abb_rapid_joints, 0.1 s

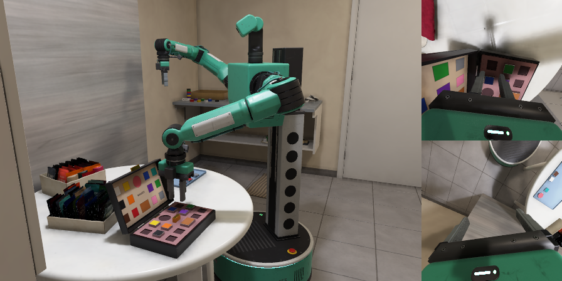R joints 139 63 -117 115 -64 97 -132, 468 -338 1107, 0 0 -100, 0 100 0, 110. L joints 103 74 -122 94 -88 70 -112, 537 541 800, 0 0 -100, -77 64 0, 33. Torso joints 556. Base. Camera 666 1563 1258, -23 -94 -25, -97 24 -1
T_ROB_R: MoveAbsJ [139.3,63.0,-117.4,114.5,-63.8,97.4,-132.1], vmax, fine, tool0;
T_ROB_R: g_MoveTo 110.0;
T_ROB_L: MoveAbsJ [102.9,74.1,-121.9,93.6,-87.7,69.9,-111.6], vmax, fine, tool0;
T_ROB_L: g_MoveTo 32.7;
Set_torso [556.5];
Set_base [0.0,0.0,0.0];

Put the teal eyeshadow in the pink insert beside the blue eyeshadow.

T_ROB_R: MoveAbsJ [139.2,63.1,-117.5,114.6,-64.0,97.3,-132.1], vmax, fine, tool0;
T_ROB_L: MoveAbsJ [103.7,76.8,-120.6,102.9,-91.0,72.2,-104.6], vmax, fine, tool0;
T_ROB_L: g_MoveTo 34.6;
Set_torso [557.4];
